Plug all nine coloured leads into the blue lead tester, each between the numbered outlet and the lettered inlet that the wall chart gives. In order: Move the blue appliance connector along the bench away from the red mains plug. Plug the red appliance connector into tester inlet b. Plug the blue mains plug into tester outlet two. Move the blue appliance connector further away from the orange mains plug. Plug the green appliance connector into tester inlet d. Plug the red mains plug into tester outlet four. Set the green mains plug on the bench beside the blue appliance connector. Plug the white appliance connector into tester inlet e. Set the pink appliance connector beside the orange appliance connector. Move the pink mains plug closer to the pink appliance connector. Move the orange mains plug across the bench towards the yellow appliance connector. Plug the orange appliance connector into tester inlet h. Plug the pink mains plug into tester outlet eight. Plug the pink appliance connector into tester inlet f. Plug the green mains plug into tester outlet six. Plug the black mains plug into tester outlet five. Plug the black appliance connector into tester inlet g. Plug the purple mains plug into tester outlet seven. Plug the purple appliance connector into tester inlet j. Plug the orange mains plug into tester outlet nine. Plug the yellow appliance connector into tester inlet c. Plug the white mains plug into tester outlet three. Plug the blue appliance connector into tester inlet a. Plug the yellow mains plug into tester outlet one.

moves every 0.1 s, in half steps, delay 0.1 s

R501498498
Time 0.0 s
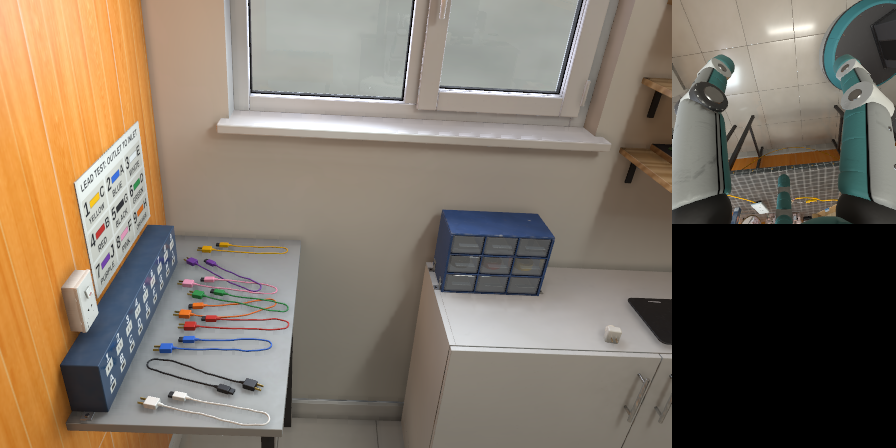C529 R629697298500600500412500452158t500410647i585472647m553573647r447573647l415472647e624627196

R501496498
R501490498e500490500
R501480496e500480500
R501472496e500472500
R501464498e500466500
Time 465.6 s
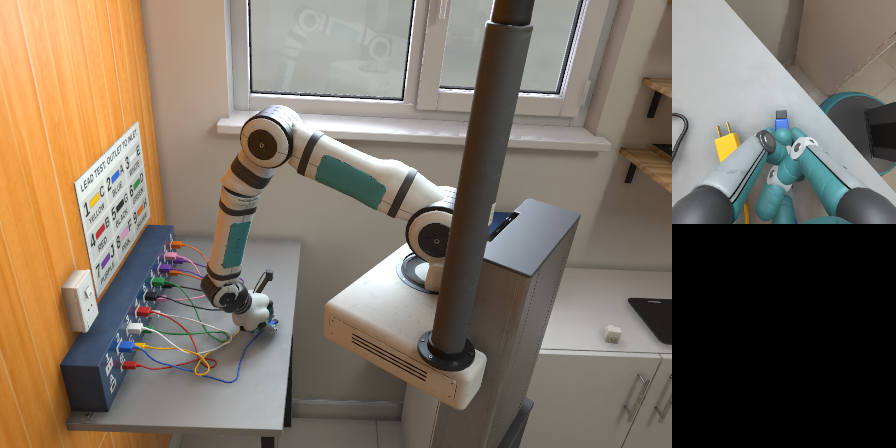C529 R468736532539578549507551414014t500524608i477509581m507510648r504492628l483493648e476591491

Rm503506500l502504496
Rm506509500l507506496
Rm508508500l509506497
Rm501499501l502499503
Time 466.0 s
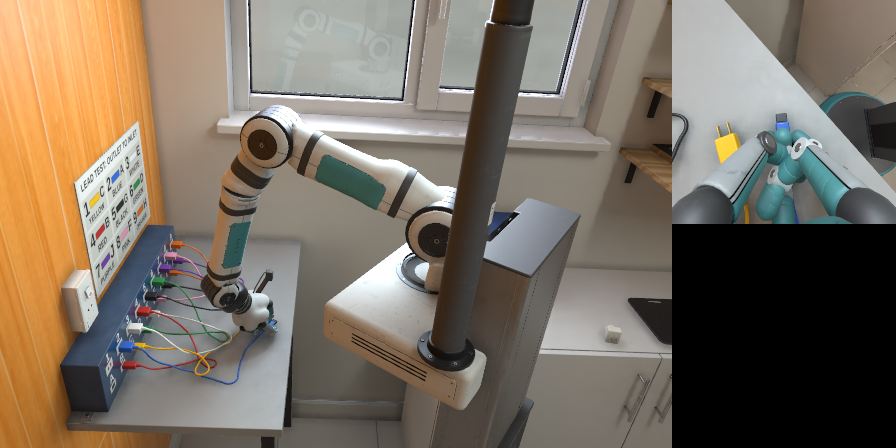C529 R468736532539578549507551414018t500524608i477509581m510516646r504493629l484497644e476591491

Rm498494501l502496503
Rm495490500l498495504
Rm497495499l505501501
Rm490488495l520508487
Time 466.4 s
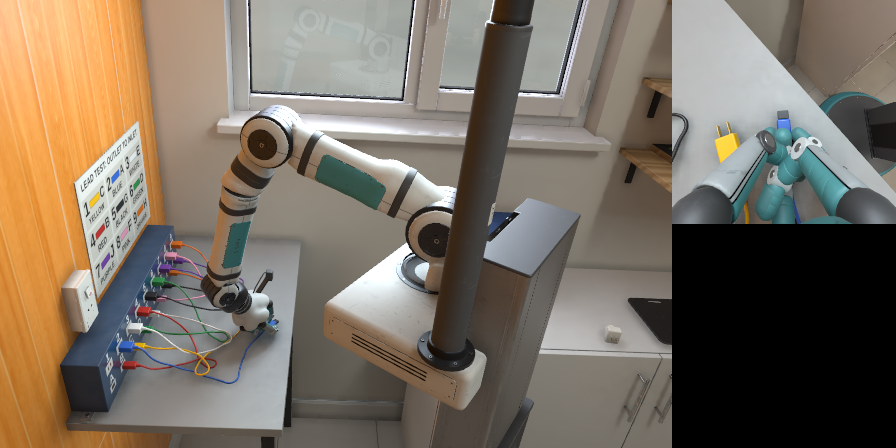C529 R468736532539578549507551414016t500524609i477509581m510511648r504492628l485493648e476591491

Rm486483486
Rm484482485l516508488
Rl511509492
Rm483485486l511512492
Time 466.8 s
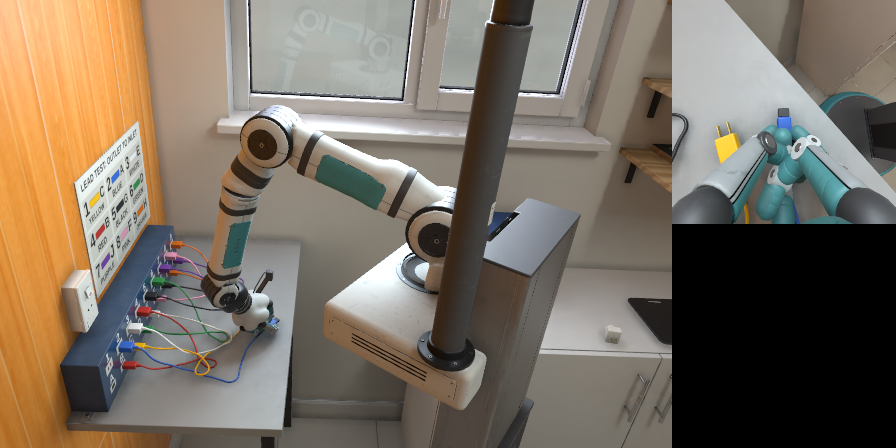C529 R468736532539578549507551414015t500524607i477509581m511509647r504493629l490492646e476591491

Rm484485487l513512491
Rm485486487l514512490
hold
hold
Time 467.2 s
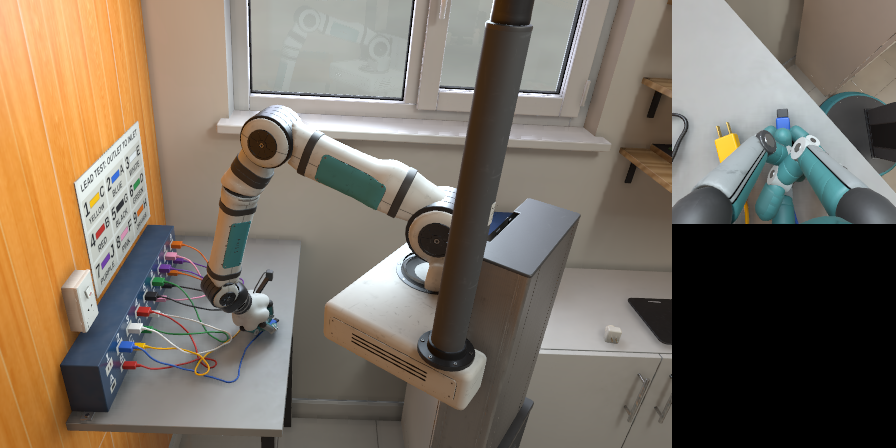C529 R468736532539578549507551414014t500524609i477509581m510508646r504492628l487493647e476591491

R499474497
R493448491500494500500
R482424476500478500500
R471410459500464500500
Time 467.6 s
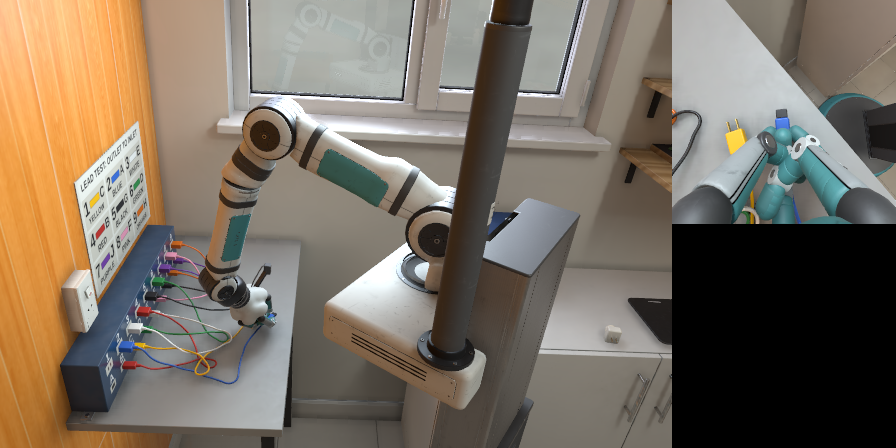C529 R467728530537578551510551415014t500524608i477509581m510507646r504493629l487493648e478586489

R460412442500452500500
R454422431500444500500
R451434423500438500500
R448446418500434500500
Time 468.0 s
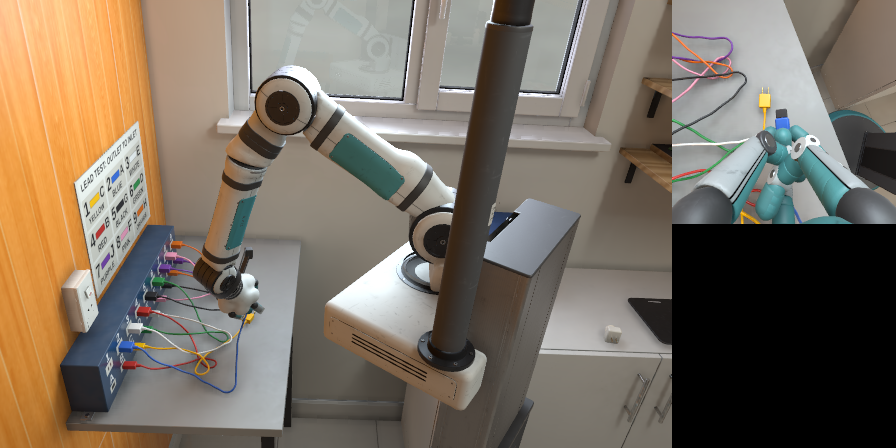C529 R456710517515578561542551425014t500524608i477509581m510507646r504493629l487493648e485569476

R446460413497432501500
R444474407497430501500
R446486406500428500500
R448498407500428500500
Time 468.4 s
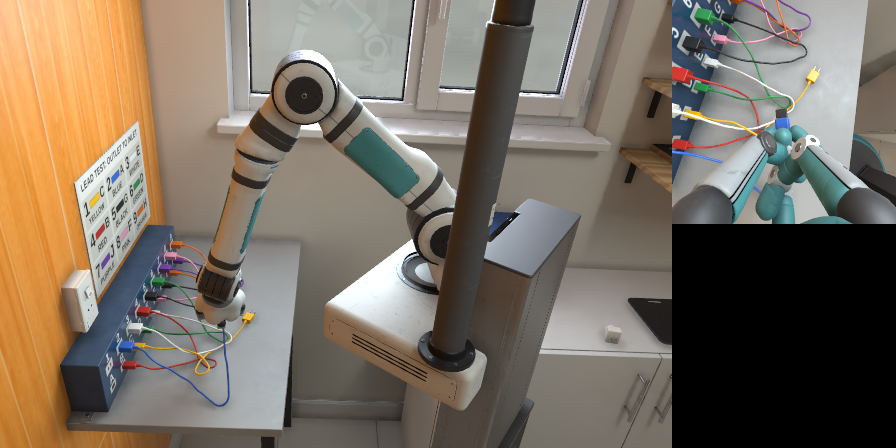C529 R442702497482578560575551457014t500524608i477509581m510507646r504493629l487493648e492559463

R450510408497430501500
R454520409497430501500
R452530415497432501500
R447538426497438501500
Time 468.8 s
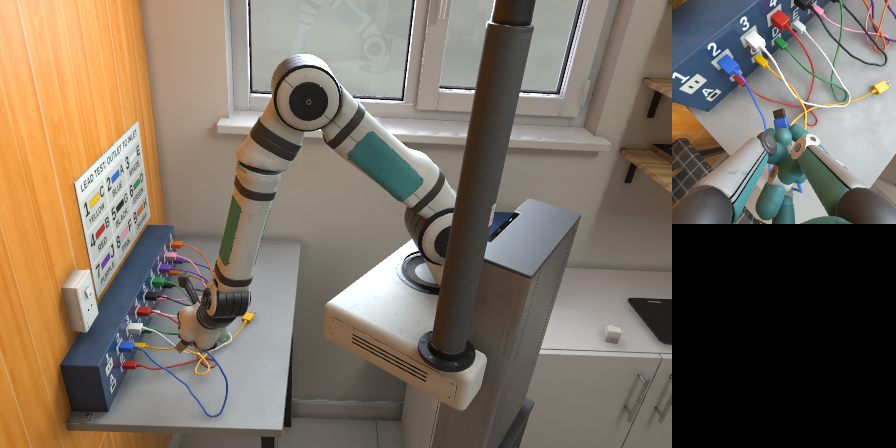C529 R430706476454578541586550501013t500524607i477509582m511505645r504493629l485496648e492560456

R438540450497444501500
R428540476498448499500
R427544500498454499500
R435548513497460501500
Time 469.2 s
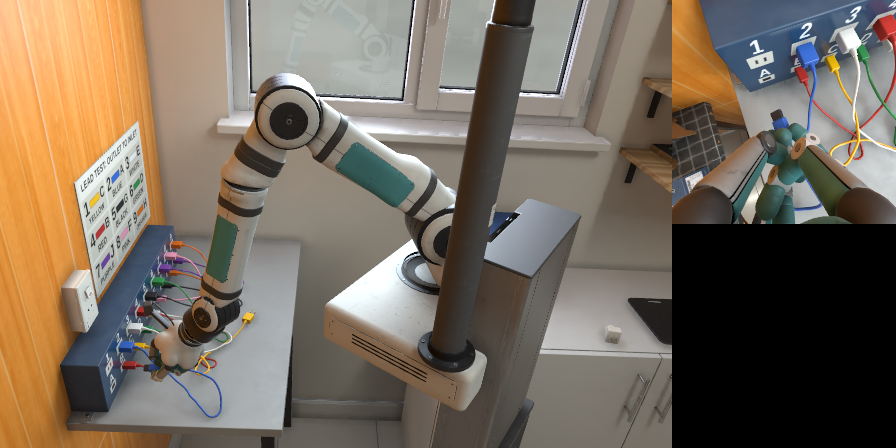C529 R414715465442579519579550536014t500524608i477509581m512503645r504493629l485498648e486568457

R454552514497468501500
R470552510497474501500
R484542507497482501500
R493528506498490499500
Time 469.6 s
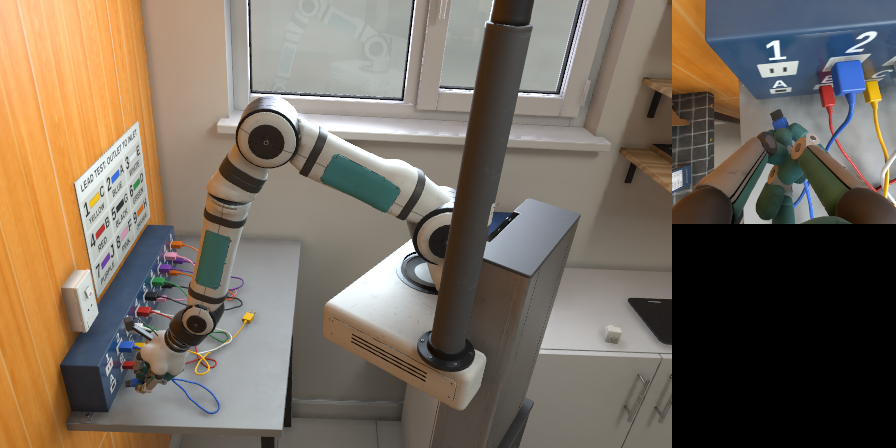C529 R405726467439579504568550553013t500524607i477509582m512503645r504493629l485498648e478579464

R499512504500496500500
hold
hold
Rm487495494l510500498
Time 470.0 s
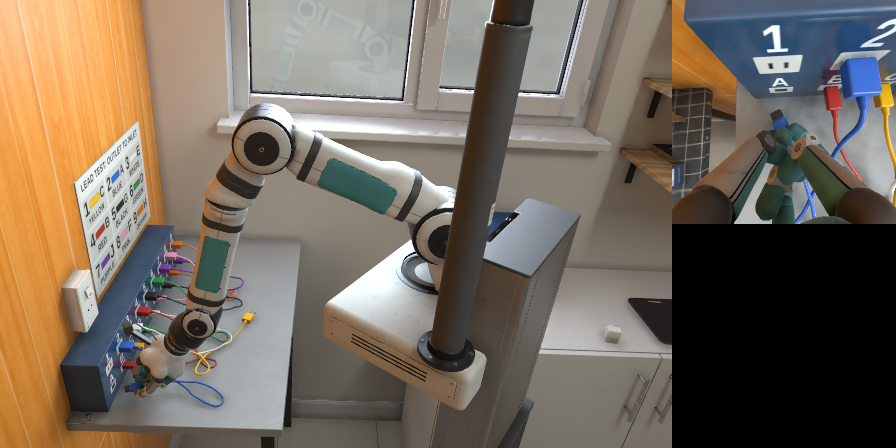C529 R404729467439579502567550555014t500524609i477509581m512503645r504492628l485498648e476583466

R502498501m480491488l522504487
Rm481491488l523505485
Rm483491488l523508484
Rm482490488l521510486
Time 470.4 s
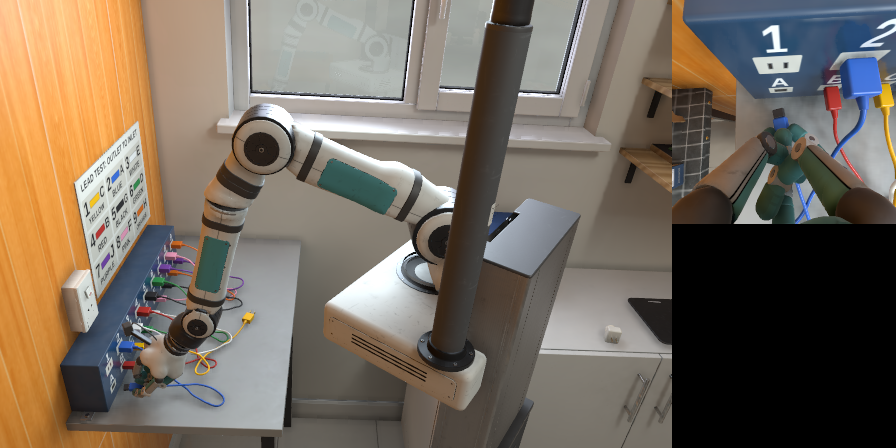C529 R404729467439579502567550555013t500524608i477509581m510503645r504493629l485494649e476583466

Rl521510486
Rm483490487
hold
hold
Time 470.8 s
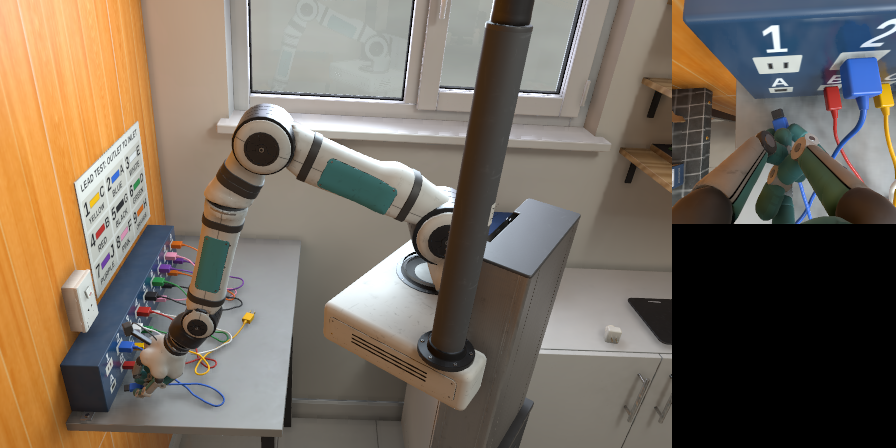C529 R404729467439579502567550555013t500524608i477509581m511503645r504493629l484496648e476583466

hold
hold
hold
hold
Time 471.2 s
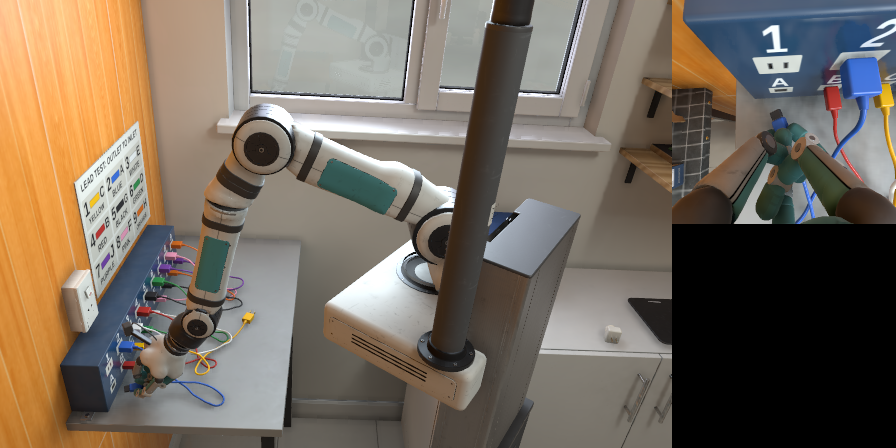C529 R404729467439579502567550555013t500524608i477509581m511502644r504493629l484498648e476583466

hold
hold
hold
hold
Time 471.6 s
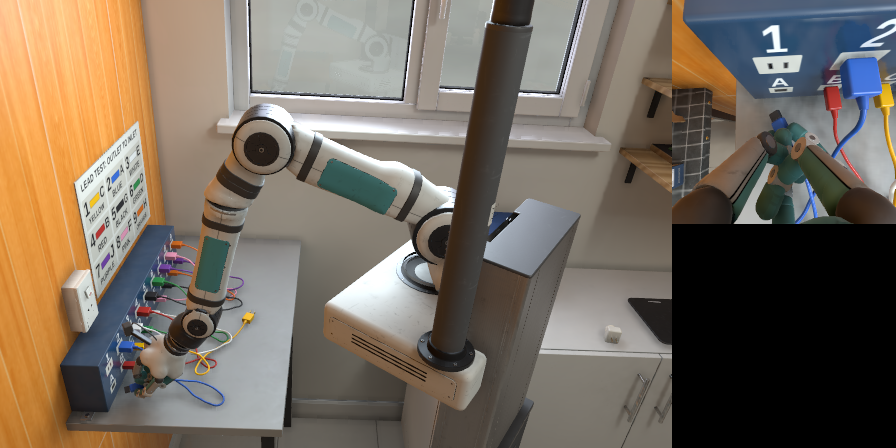C529 R404729467439579502567550555013t500524607i477509582m511502644r504493629l484499648e476583466

hold
hold
hold
hold
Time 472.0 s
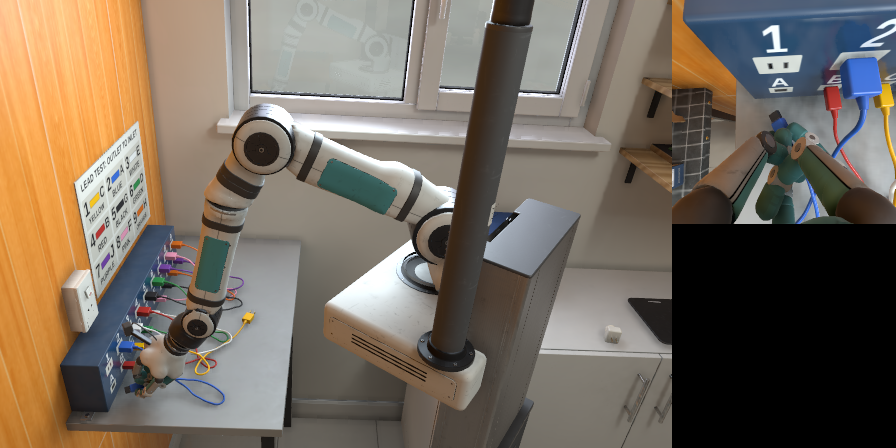C529 R404729467439579502567550555013t500524608i477509581m512501643r504493629l484500648e476583466

hold
R500498500491510501500
R496498500485520501500
R496496500483524500500
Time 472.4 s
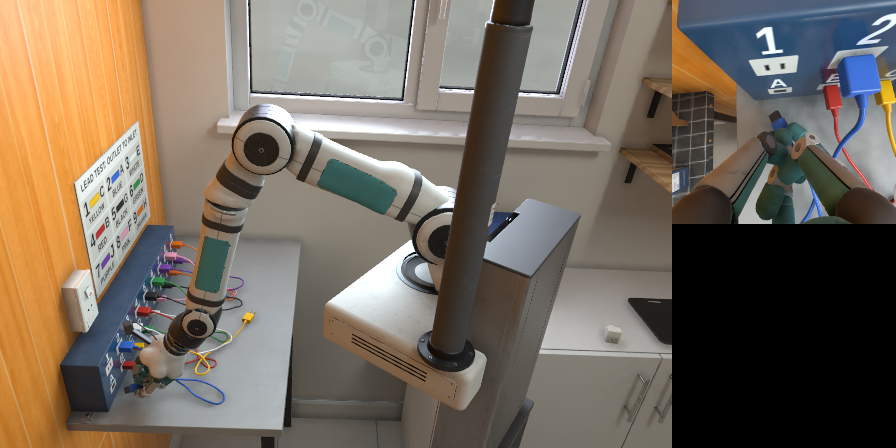C529 R403729467439579502569552549013t500524607i477509582m512501643r504493629l484500648e476583466

R496496500481526499500
R494498500480526501500
R496498499482524502500
R496498499484524502500
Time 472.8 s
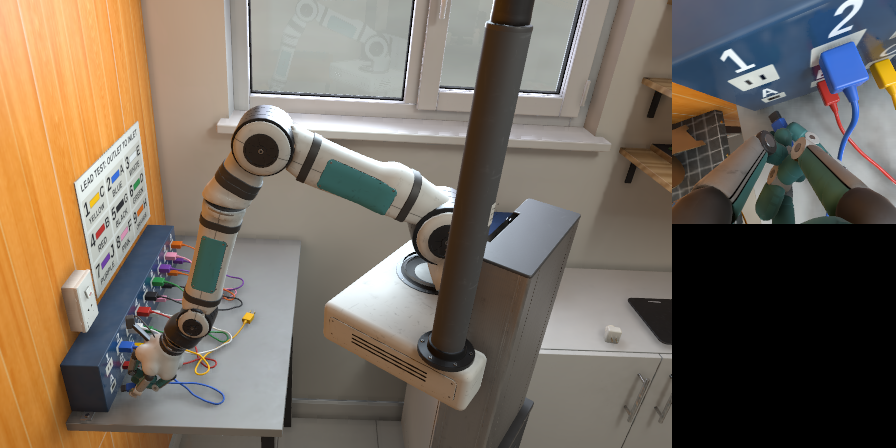C529 R402729467439579502577558527013t500524609i477509581m512501643r504492628l484500648e476583466

R496496500483522504500
R498498499490514503500
hold
hold
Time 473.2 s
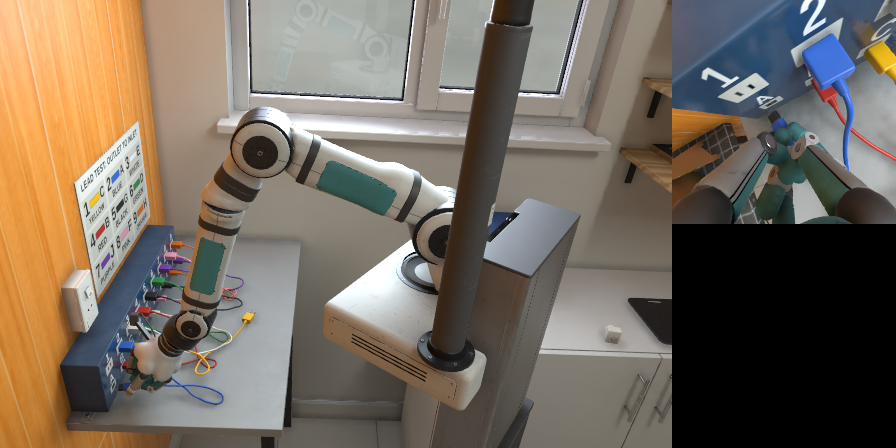C529 R401729467438579503578561511013t500524608i477509581m512500643r504493629l484501648e475584466

hold
R501496503507486498500
R501496503516472498500
R501496503518468498500
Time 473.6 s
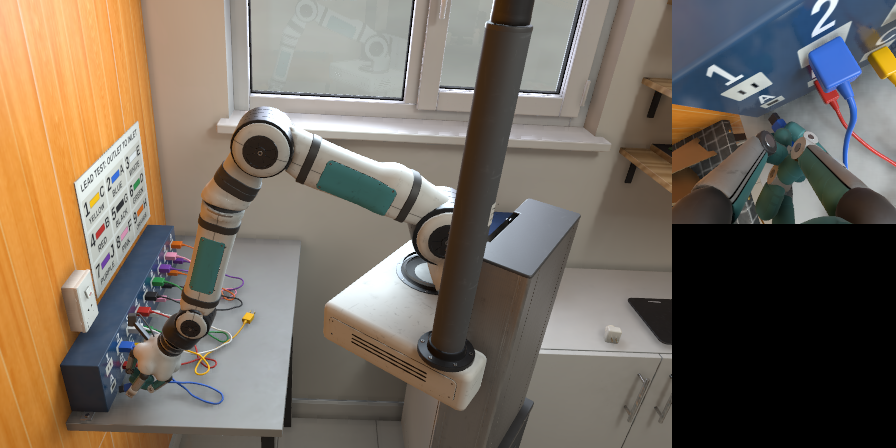C529 R400729467439579502578560520013t500524608i477509581m511498641r504492628l484503647e475584466

R501496503518468498500
R501498503519466501500
R503498503518466503500
R503498503518468503500
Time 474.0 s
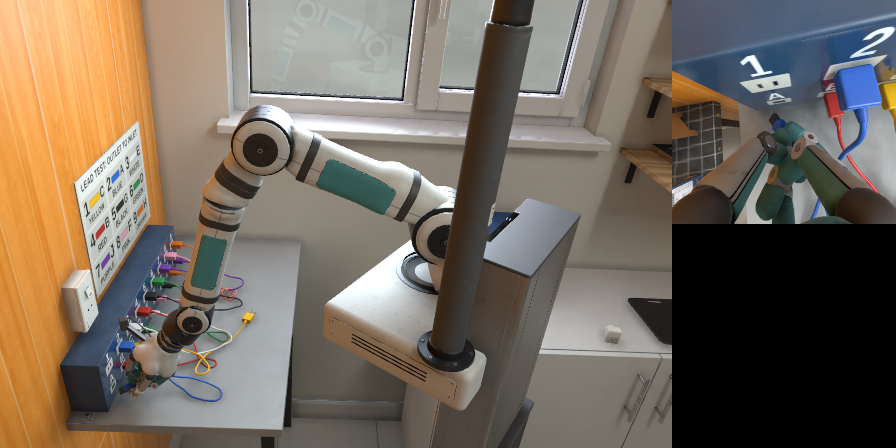C529 R400729467439579498570554547013t500524608i477509581m511498641r504492628l484504647e475584468

R502496501516470502500
R502498501510482502500
R502498501504494501500
hold
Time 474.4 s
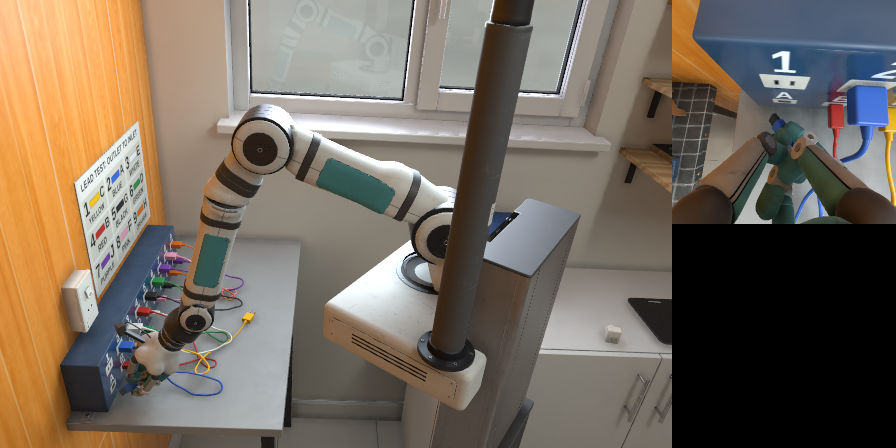C529 R400729468439579495559550563013t500524607i477509581m511497641r504492628l484504647e475584469

hold
R513502499496508500500
R523508496494514500500
R526510493494516500500
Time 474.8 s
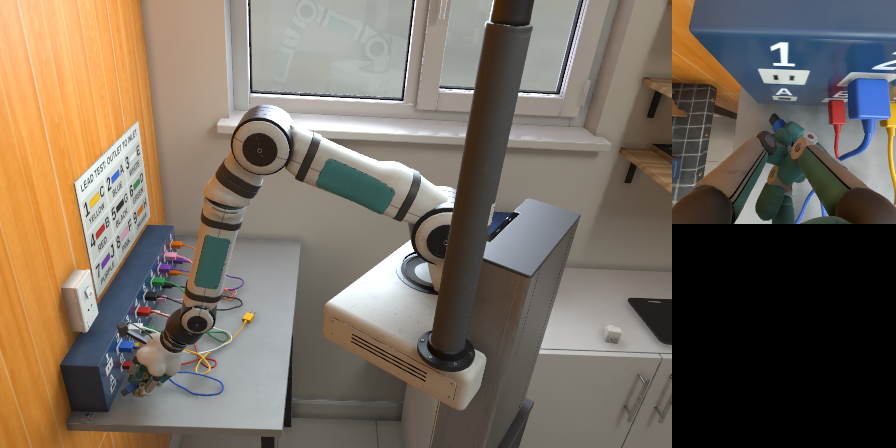C529 R402730467439579496562551560013t500524608i477509581m511497641r504492628l484504647e475584469

R526510493493516502500
R526510493493516502500
R526510495494516500500
R526510495494516500500
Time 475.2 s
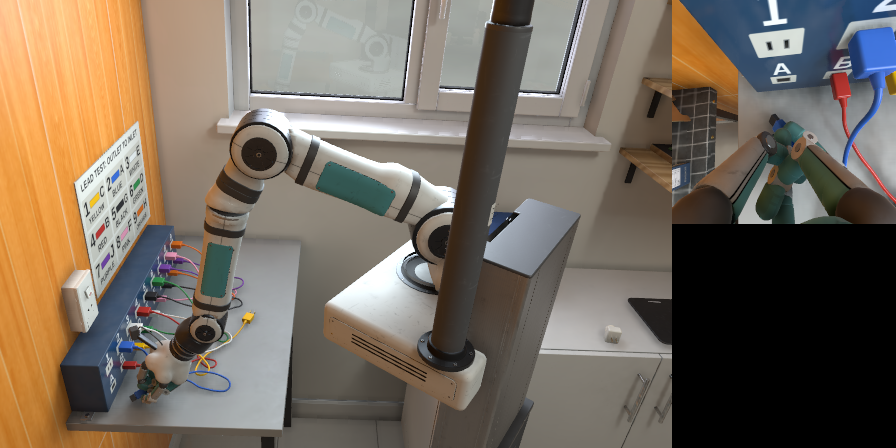C529 R407732466438579499568554549013t500524607i477509581m511497641r504492628l484505647e475585466

R524510494495516502500
R517506496
hold
hold
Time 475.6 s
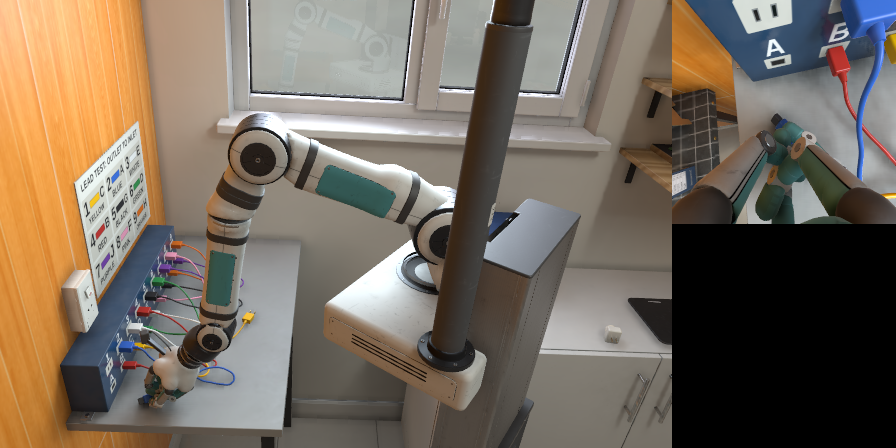C529 R410734465438578503572556542013t500524609i477509581m509496640r504491627l488507645e474586464

hold
hold
Rm501504503l500497499
Rm506509501l490497501
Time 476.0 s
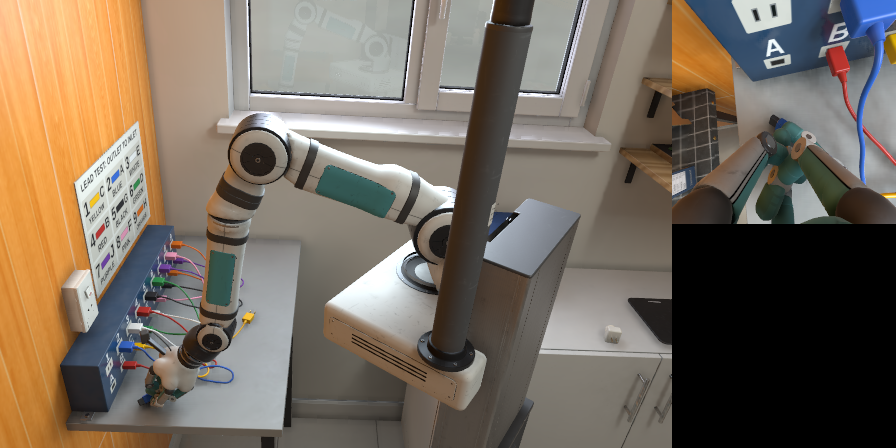C529 R410734465438578502572556542013t500524607i477509581m509496640r503491627l490509644e474587464

Rm506509501l490497501
Rm504510501l490495501
Rm507514506l492495502
Rm509519508l495496502
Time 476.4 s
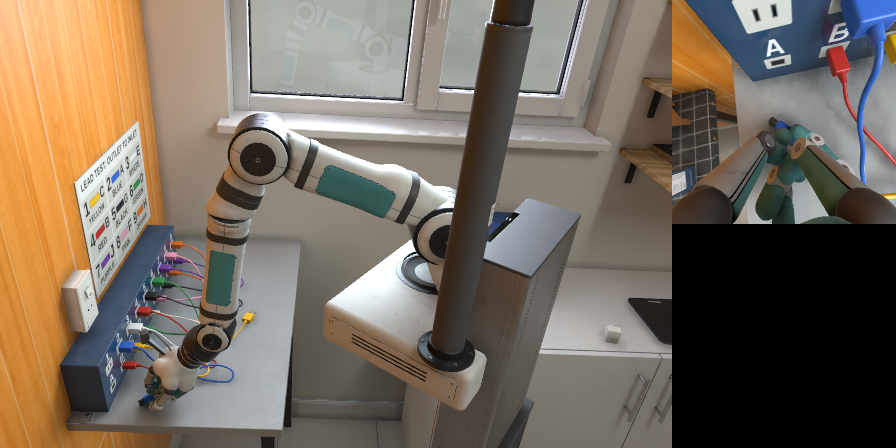C529 R410734465438578502572556542016t500524608i477509581m515505641r504492629l481504644e474587464

Rm509523509
Rm506524508
Rm498503502l501498501
Rm491491497l502497500
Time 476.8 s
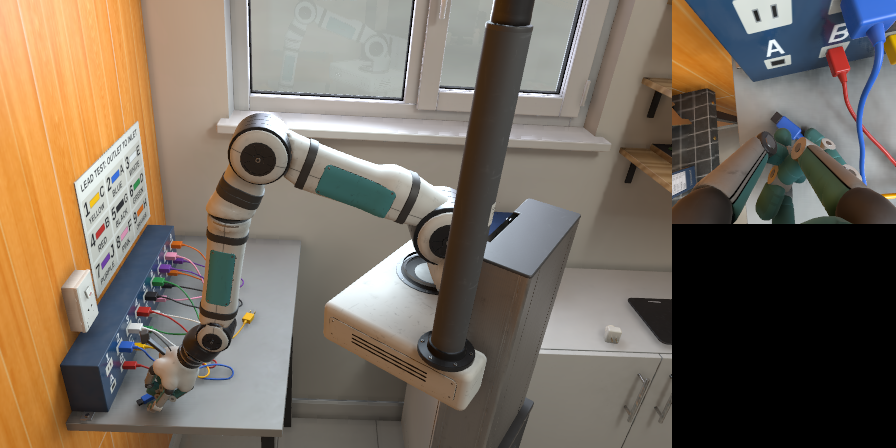C529 R410734465437578503571556542028t500524608i477509581m523525650r504492629l477501646e474586464

Rm490489496
Rl501498500
Rl501497501
Rl502497501
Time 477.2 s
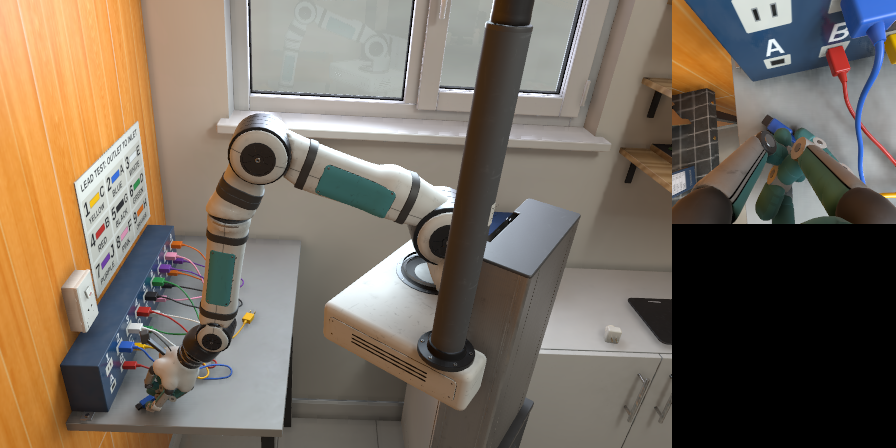C529 R410735465438578502572556542019t500524609i477509581m514515646r504492628l479498646e474587464

Rl502497500
hold
hold
hold
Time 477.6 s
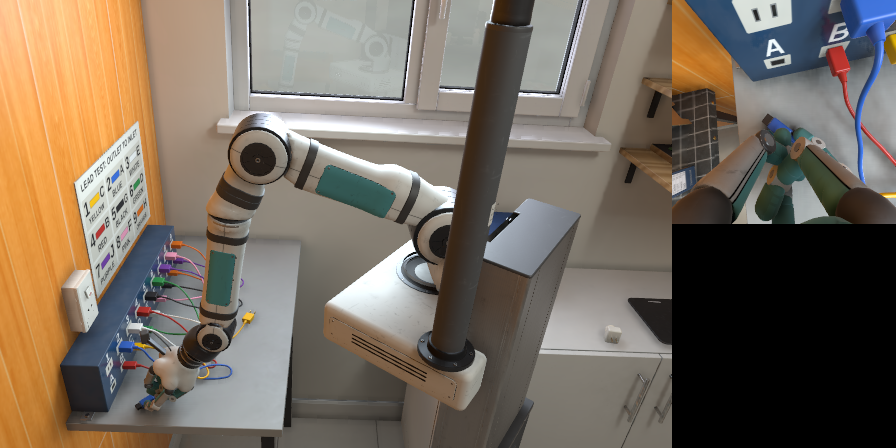C529 R410734465438578502572556542018t500523609i478509581m513514646r504492628l481494646e474587464

hold
R504486501
R505474504
R505470504500494500500
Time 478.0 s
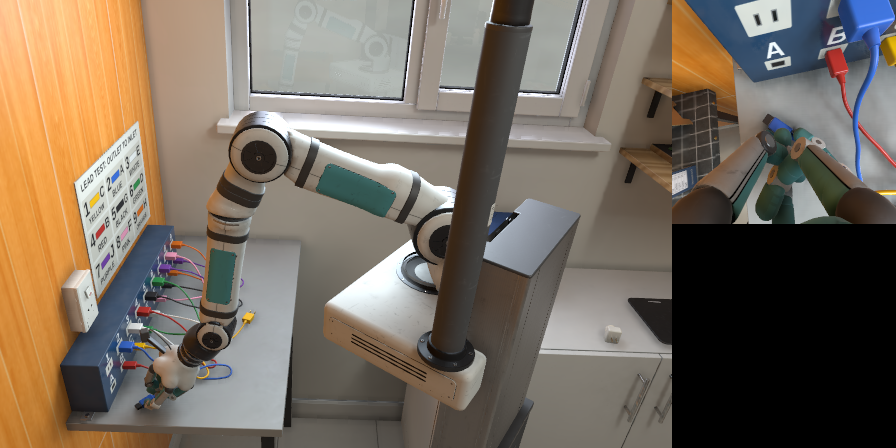C529 R410733465438578502572556542018t500524608i477509581m513514646r504492628l481494646e475586464

R505474504500486500500
R502478505504472500500
R502480505506458500500
R504484506506448502500
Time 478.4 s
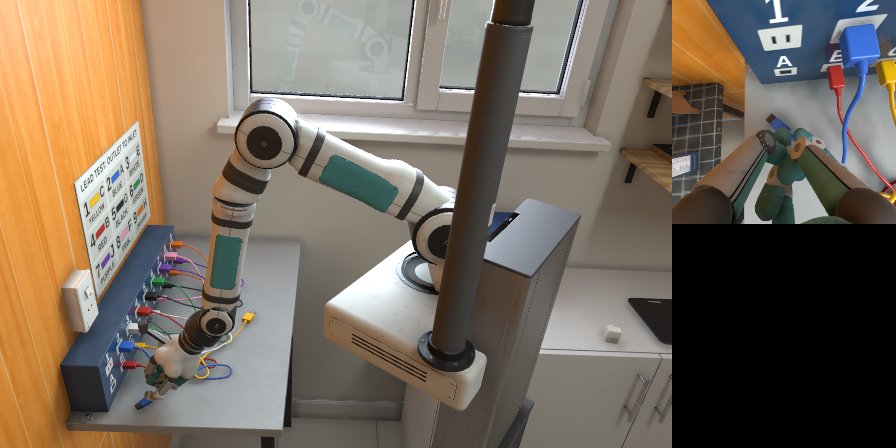C529 R411728466438578494564555554018t500523609i477509581m513514646r504492628l481494646e477581467

R504486506506444502500
R502488505506444502500
R503490503505448504500
R505492504503458503500
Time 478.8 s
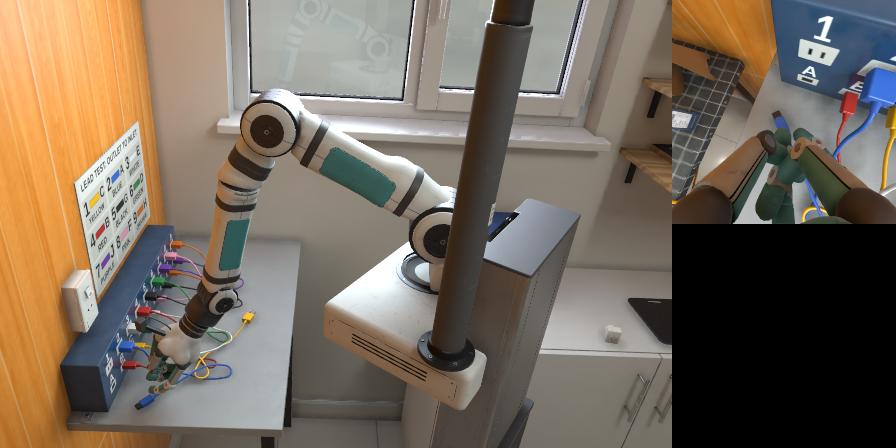C529 R411725466443578473535552578018t500524608i477509581m513514646r504492628l481494646e478579477

R505494504504470501500
R506496502502482501500
hold
hold
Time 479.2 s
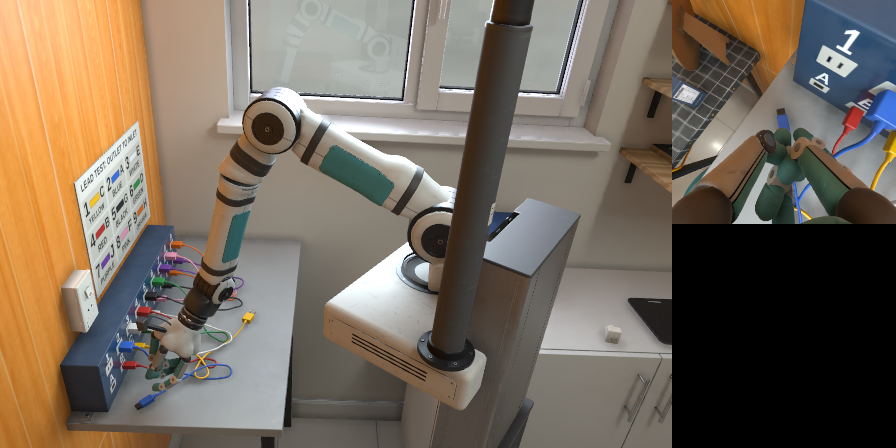C529 R412724466449578464519551584018t500523609i477509581m513514646r504492628l481494646e479580482

hold
hold
R499508497499498502500
R495520496499496502500
R492532493500494500500
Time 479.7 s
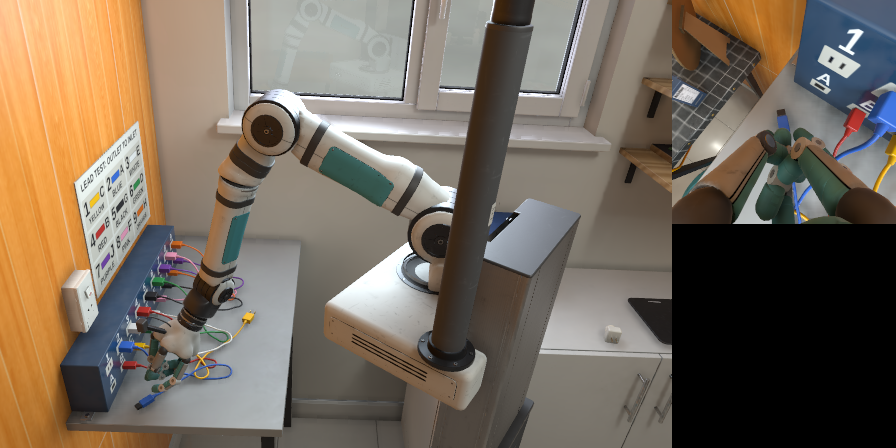C529 R411726466449578463518551584018t500524608i477509581m513514646r504492628l481494646e478581482

R490536492502492501500
R492534493501494503500
R495524496
R499516497500500500500
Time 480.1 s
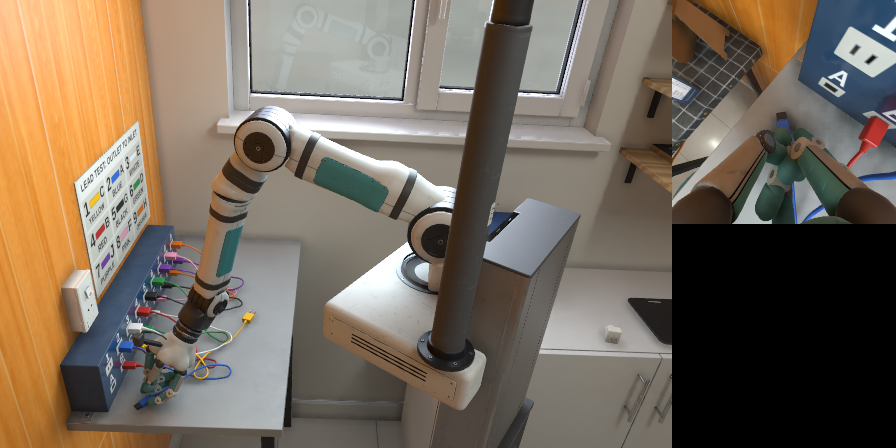C529 R409734464450577461514551585018t500523609i477509581m513514646r504492628l481494646e475589482

R499508497
R501504498
hold
Rl499500501
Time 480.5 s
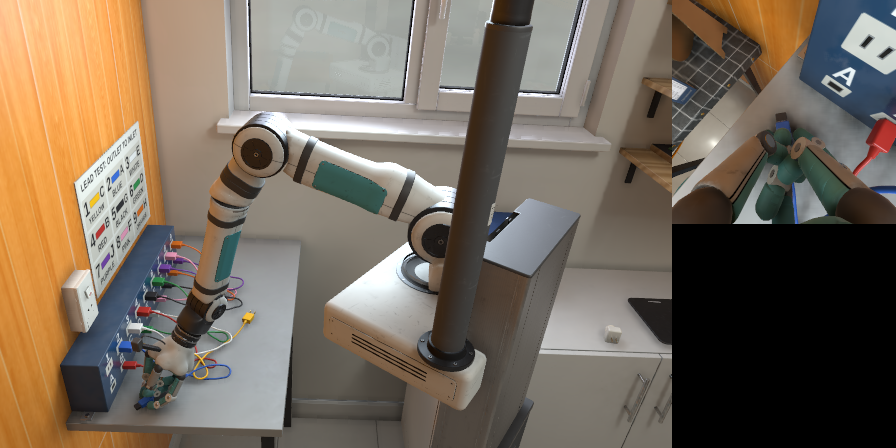C529 R408736464450578462514551585018t500524608i477509581m513514646r504492628l481494646e474591482

Rl499499502
Rm495499500l503501502
R502498501m496499501l507502501
Rl508504500
Rl507505498
Rm499499499l505505497
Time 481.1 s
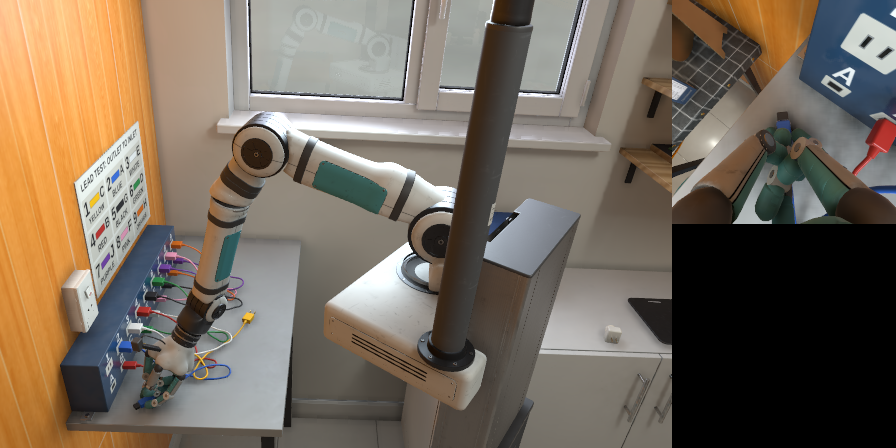C529 R408736464450578462514551585017t500523609i477509581m510514647r504492628l487494648e474591482

Rm498499498l501504496
Rm496498497l494502499
Rm494497497l490501500
Rm494496497l491500499
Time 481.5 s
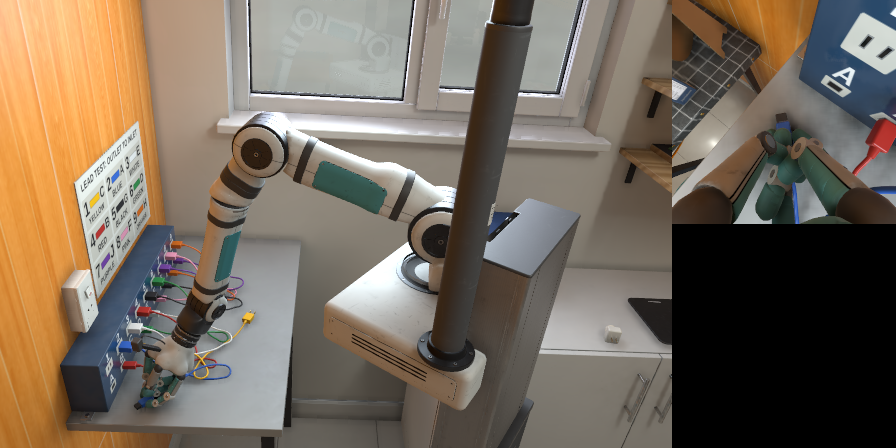C529 R408736464450578462514551585017t500524608i477509581m510514646r504492629l485496646e474591482

Rm495496498l493500499
Rm498497500l498500501
Rm502499501l503500502
Rm505501502l511501500
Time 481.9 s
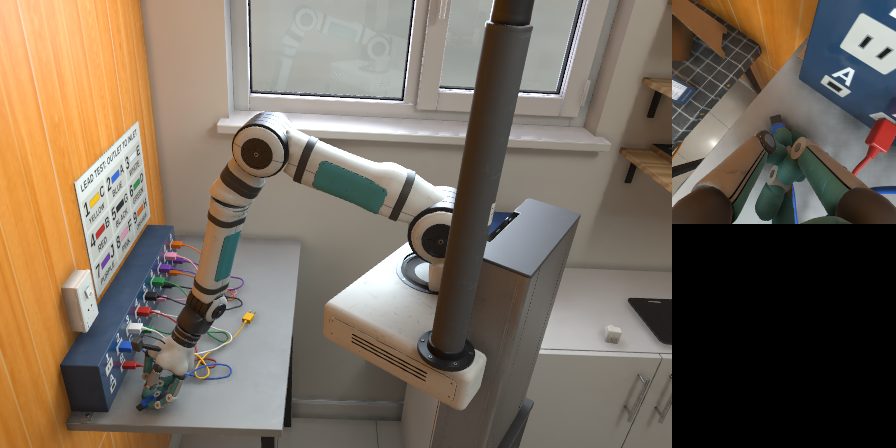C529 R408736464450578462514551585014t500523609i477509581m506511646r504492628l480494646e474591482

Rm507503503l511501500
Rm498494500l511503499
Rm486482486l520508486
Rl518508486
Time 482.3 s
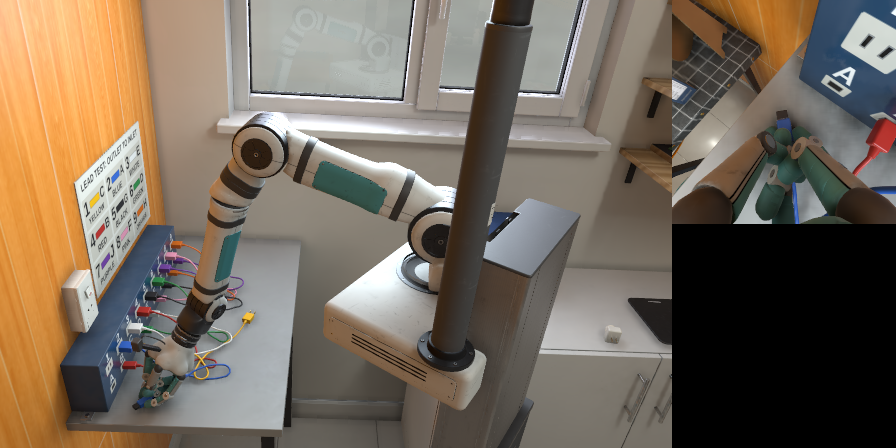C529 R408736464450578462514551585016t500524607i478509581m512511649r504492629l488494648e474591482

Rm485486486
Rm485489489l516511488
Rm485490490
hold
